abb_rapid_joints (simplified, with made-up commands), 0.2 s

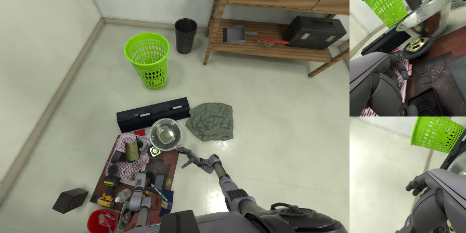R joints -10 5 50 127 -85 -41, 233 -51 279, -12 94 33, 99 14 -4, 94, tips 15 -8 124, 25 101 125, 5 101 125, -16 101 122, -39 99 105. L joints -29 -2 55 -13 20 11, 152 228 63, 16 -8 -98, -99 4 -16, 31, tips 15 -15 110, 24 -78 111, 5 -44 74, -11 -40 66, -27 -37 60. Torso joints 17. Base. Head -9 69. Camera 215 -9 1104, 36 -5 -93, -15 -99 0
T_ROB_R: MoveAbsJ [-9.5,5.4,49.7,126.8,-84.6,-40.5], v10, fine, tool0;
T_ROB_R: g_MoveTo 93.9;
T_ROB_R: Set_thumb [15.1,-7.7,124.4];
T_ROB_R: Set_index [25.5,100.8,124.9];
T_ROB_R: Set_middle [5.0,101.4,125.0];
T_ROB_R: Set_ring [-15.6,101.1,121.8];
T_ROB_R: Set_little [-39.0,98.8,104.9];
T_ROB_L: MoveAbsJ [-29.0,-2.2,55.1,-13.1,20.3,10.8], v10, fine, tool0;
T_ROB_L: g_MoveTo 31.2;
T_ROB_L: Set_thumb [15.2,-14.7,109.6];
T_ROB_L: Set_index [23.7,-78.0,110.5];
T_ROB_L: Set_middle [5.0,-43.8,74.2];
T_ROB_L: Set_ring [-11.3,-40.1,66.0];
T_ROB_L: Set_little [-27.0,-37.3,59.8];
Set_torso [16.6];
Set_base [0.0,0.0,0.0];
Set_head [-8.6,68.8];

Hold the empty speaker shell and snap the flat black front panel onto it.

T_ROB_R: MoveAbsJ [-9.6,5.4,49.7,126.8,-84.7,-40.6], v10, fine, tool0;
T_ROB_R: g_MoveTo 94.3;
T_ROB_R: Set_thumb [15.2,-7.8,124.7];
T_ROB_R: Set_index [25.3,100.9,124.9];
T_ROB_R: Set_middle [5.0,101.2,124.8];
T_ROB_R: Set_ring [-15.8,100.9,121.9];
T_ROB_R: Set_little [-38.6,99.1,105.0];
T_ROB_L: MoveAbsJ [-27.2,-2.2,52.8,-13.2,17.8,10.9], v80, fine, tool0;
T_ROB_L: g_MoveTo 31.5;
T_ROB_L: Set_thumb [15.3,-14.3,110.0];
T_ROB_L: Set_index [23.9,-77.8,110.7];
T_ROB_L: Set_middle [5.0,-43.8,74.3];
T_ROB_L: Set_ring [-11.8,-40.1,65.6];
T_ROB_L: Set_little [-26.8,-37.3,60.0];
Set_base [0.1,0.0,0.0];
Set_head [-8.7,68.8];
